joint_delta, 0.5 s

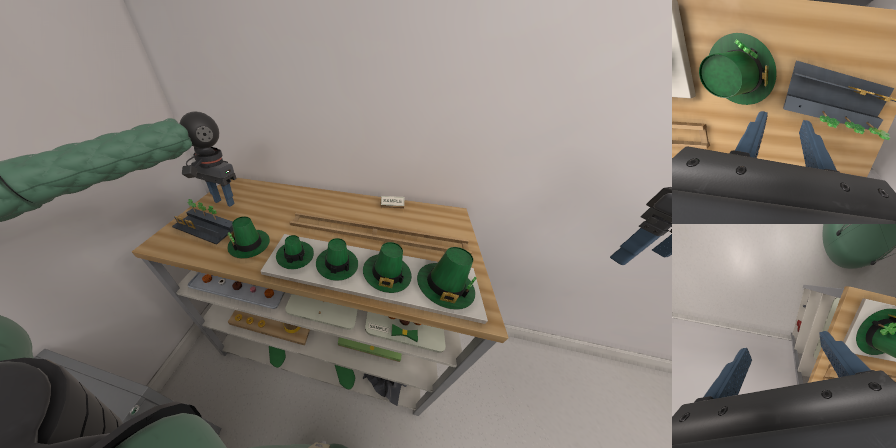R joints 92 82 -76 127 -80 103 -160, 551 -453 217, 0 0 -100, -42 91 0, 89. L joints 81 80 -76 116 92 -98 27, 625 509 128, -4 1 -100, 15 99 0, 43. Torso joints 589. Base. Head 14 39. Camera 141 21 518, 75 19 -64, 25 -97 0

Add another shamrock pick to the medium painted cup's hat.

R500500500500499500500500 L496522475425484524393500 B500500500 E501500
